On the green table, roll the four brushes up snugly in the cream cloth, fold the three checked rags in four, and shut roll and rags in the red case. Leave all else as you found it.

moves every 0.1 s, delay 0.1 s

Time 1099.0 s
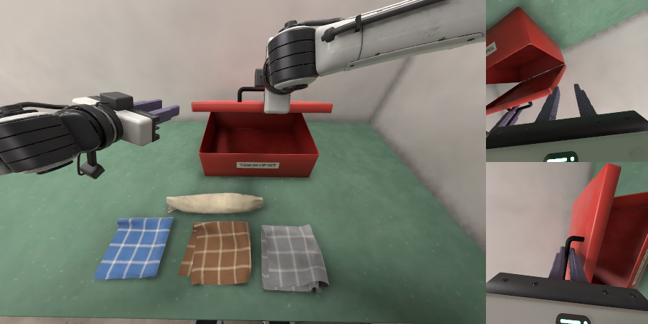C546 R518551372502551586499586449012e584495287 L452554354519529594405483525037e371541259 E500546

R500490508498499500500 L497498513508490491500
R500491508 L497498513508490492497
R500493506499499499500 L497498514509491492500
R500495505 L497498512509492492500
L498499507505494495500
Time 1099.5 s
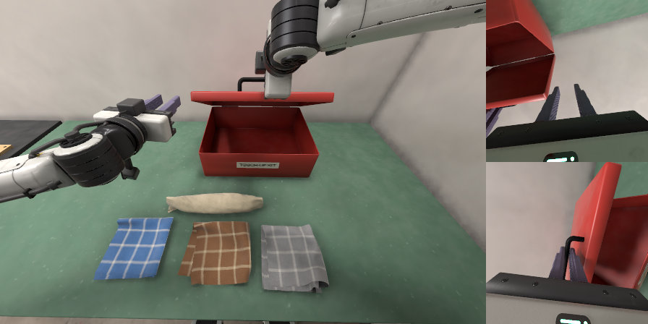C546 R518547376502554584499584446012e583494286 L451553361505512599400497505037e376548268 E500546

hold
hold
hold
hold
hold
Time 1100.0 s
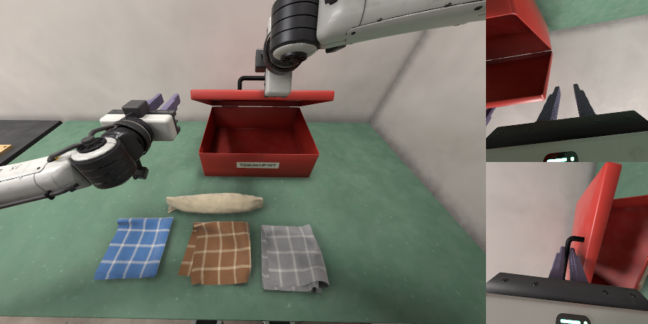C546 R518547376502554584499584446012e583494286 L450552362502509600400500502034e378551270 E500546

hold
R500497503 L501499503501500500500
R500494505499499499500 L501497507
R500492508498499499500 L502497508501500500500
R500491509498499500500 L502496507
R500490511498499500500 L501497507501500500500
R500489512498499499500 L501497508502501500500
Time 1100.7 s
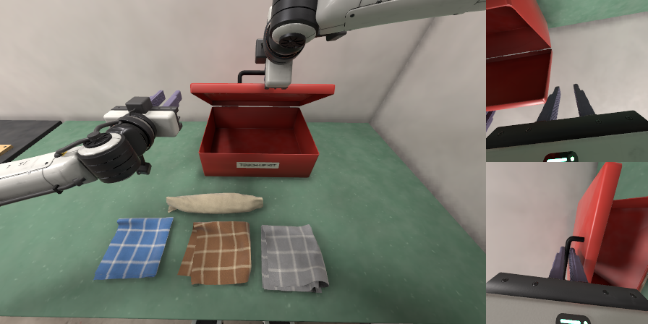C546 R518544379501557582499582443012e582494287 L451551365501508600400500501034e380551272 E500546

R500489513498499499500 L501497508
R500490513498499499500 L501496507501500500500
R500489513497499500500 L501496507
R500490513497499500500 L501497508501500500500
R500490513498499499500 L501497508502500500500
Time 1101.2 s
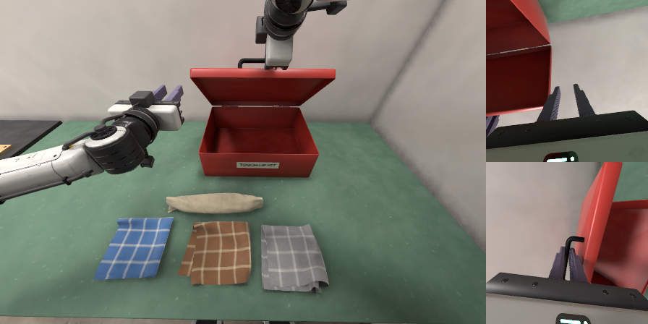C546 R518538386501561579499579439012e578494288 L452549369502505600400500502034e381552273 E500546

R500490513498499499500 L501497507e503496504
R500491514 L501497507501500500500e503496504
R500492512499500499500 L502496507
R500493511498500499500 L501497508501500500500
R500493510 L502497508
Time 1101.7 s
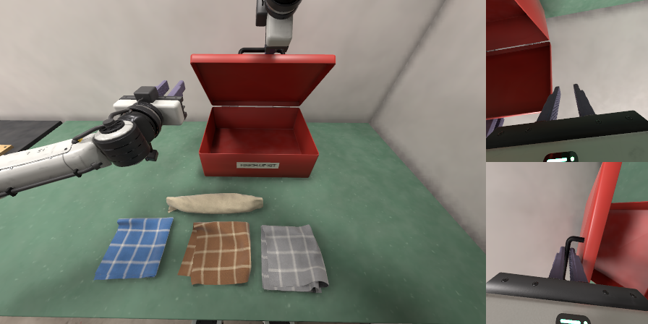C546 R518534393501565576499576435012e572496291 L452548373502503600400500502034e383551275 E500546

R500495507500499500500 L507497508501500500500
R500496505500499500500 L514497508
L516497509501500500500
L516497509501500500497
L515498508
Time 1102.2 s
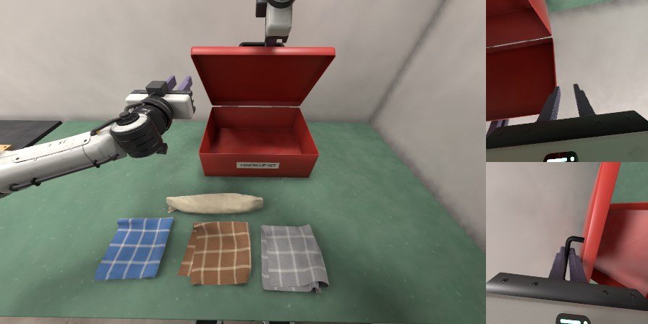C546 R519532397501567574498574433012e568498292 L457546378502501600400500502034e388552280 E500546

L516498508
L516497509501501500500e513498511
L515498508
L509499505
hold
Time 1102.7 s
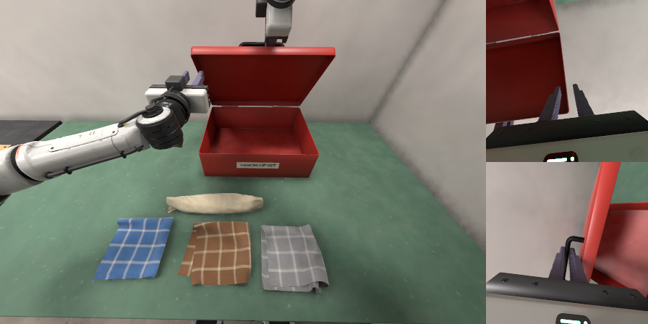C546 R519532397501567574498574433012e568498292 L466545383502500600400500502031e395552287 E500546

hold
R500499500500499499500
hold
hold
L500500505500500500496
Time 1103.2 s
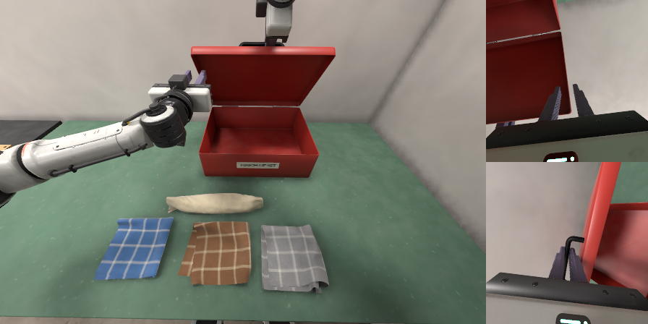C546 R519532397501567574499574433012e568498292 L466545384502500600400500502031e396552287 E500546

L500500511
L500499513
L501499513
L500500513500499500496
L500500512
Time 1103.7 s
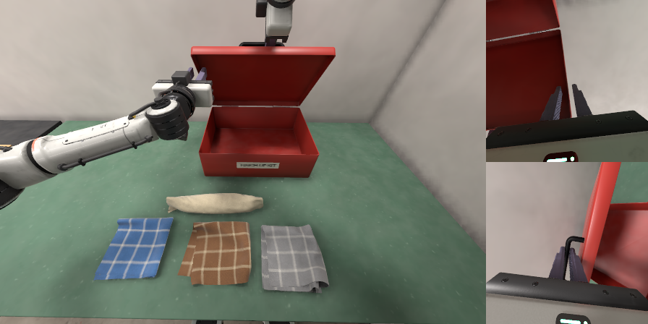C546 R519532397501567574499574433012e568498292 L467545390502500600400500502023e398552288 E500546

L500499507500500500496
hold
L500500500500500500497
hold
L500500500500500500496
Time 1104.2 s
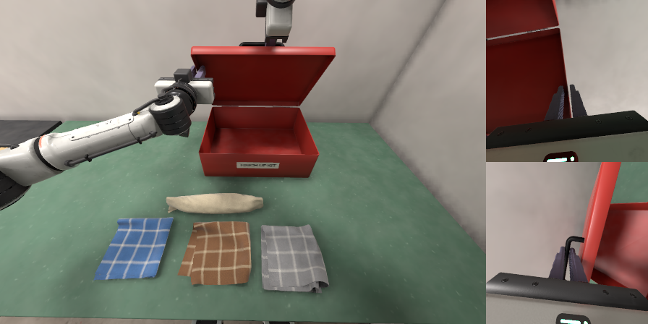C546 R519532397501567574499574433012e568498292 L467544392501500600400500501016e399552290 E500546

hold
L500500499500500500497
hold
L500500500500500500497
hold
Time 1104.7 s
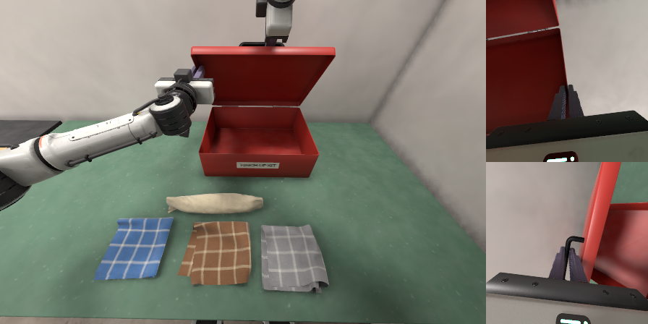C546 R519532397501567574499574433012e568498292 L466544392501500600400500501003e400552289 E500546

L501500500500500500497
hold
hold
L501500500500500500506
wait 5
R500500500500499499507
hold
hold
hold
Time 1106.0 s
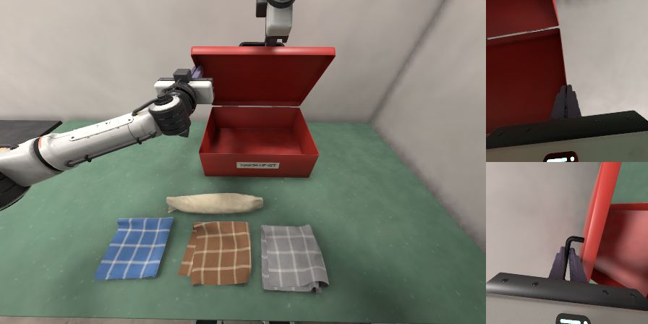C546 R519532397501567574499574433017e568498292 L466544392501500600400500501003e399552289 E500546

hold
R501501500500500500500
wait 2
R500500500
hold
R500499499
R500496496
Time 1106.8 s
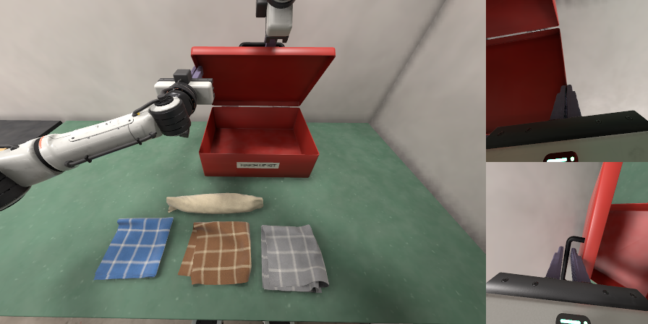C546 R519532397501567574500574433019e569498292 L466544392501500600400500501003e399553289 E500546

R500493492500501500503e502491494
R500491490500501500503
R500490488500500500505
R501485483 L502500501500501501500
R501480478499500501506
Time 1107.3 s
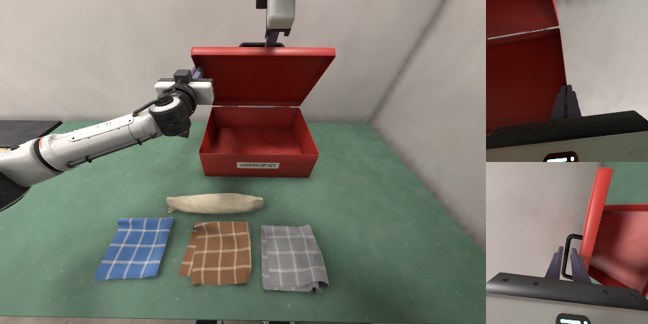C546 R518527391502566575499575434024e570494290 L466545392502500600400500502003e399553289 E500546

R499478476
R500481475 L501499501
R500496472496500500500 L501498503
R501511471492500500503e508493492 L502496506
R501518471491500500500 L502494509499500500500e503491504
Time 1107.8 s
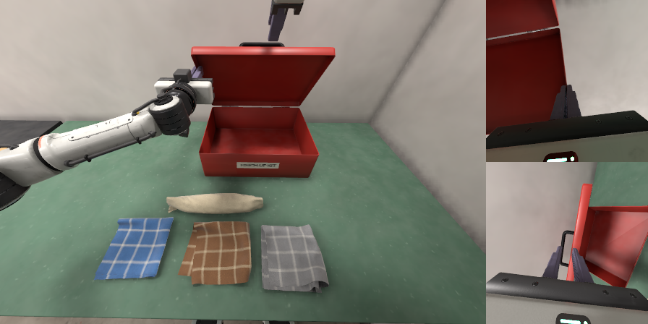C546 R518520377501569572499572431030e576488284 L466544393502500600400500502003e399553290 E500546

R502519470490500500500 L502493510
R502518469490500500500 L502493512500501501500
R501518469490500500504 L502493513500501501500
R501519469490500500500 L502493513
R502519470490500500500 L502493513
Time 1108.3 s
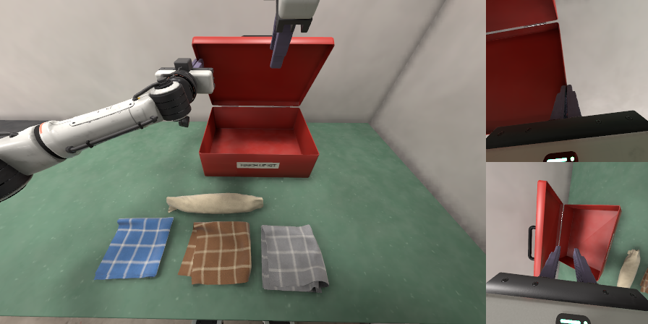C546 R519530360501581559499559419034e581487282 L466541399502503600400500502003e402549292 E500546

R502519470490500500500e507499496 L502493513500501501500
R501520470490500500504 L502494513499501501500
R499525472490501500500 L502494513
R496531475490501500500 L502494513500500500500
R494534477489500500500 L502494513
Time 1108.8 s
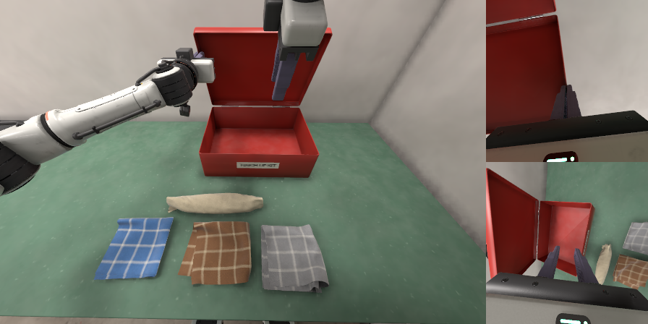C546 R519542344501590544498544410038e585488281 L466538405502504600400500502003e405546294 E500546

R494534477489499501504e500508507 L502495513499501501500
R495535477489500501500 L502495513
R495534477490500500500 L502496513
R494534476490500500500 L502496513500501501500
R494534476490500500504 L502496513e509492505
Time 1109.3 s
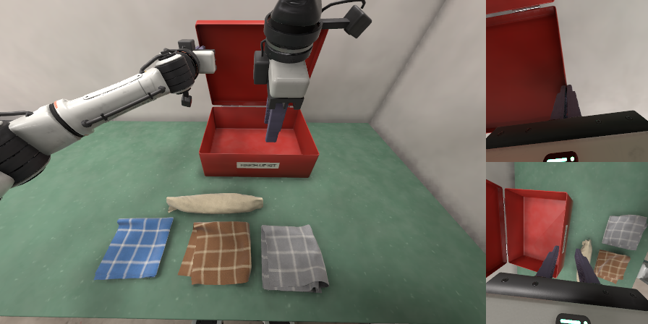C546 R516561331501597526498526403042e585493285 L467536412502506600400500502003e409544296 E500546

R495534476489500501500 L502497513
R495533478490500501500 L502497512500501501500
R497530487493500500500e497512507 L502498511
R498527495495500500500e496510506 L502498510
R499525498496500501500 L502498509500501501500
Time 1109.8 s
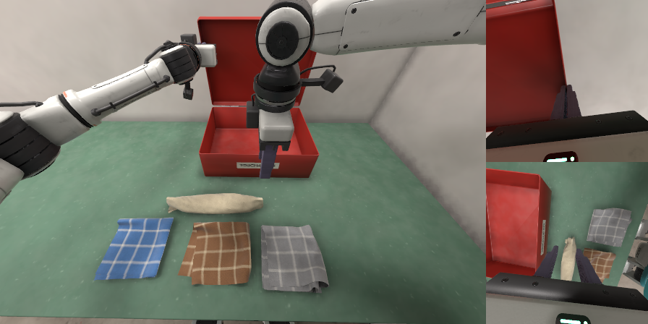C546 R513578321501600509498509400046e584500290 L467535419502508600400500502003e414541298 E500546

R499525499497500500503 L502498509
R499525499497500500500 L502499508500501501500
R499525499497500500500 L502499507
R500525499496500501500 L502499506
R499524499497500501500e496512506 L502499504500501500500
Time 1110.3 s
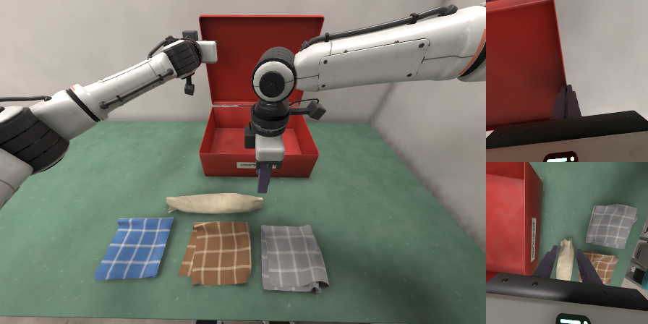C546 R513592320500600503498503400049e582507294 L467534424502509600400500502003e418540299 E500546

R500515500498500500500 L502499502
hold
hold
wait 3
L502499500
R500500500 L502499501501501501500
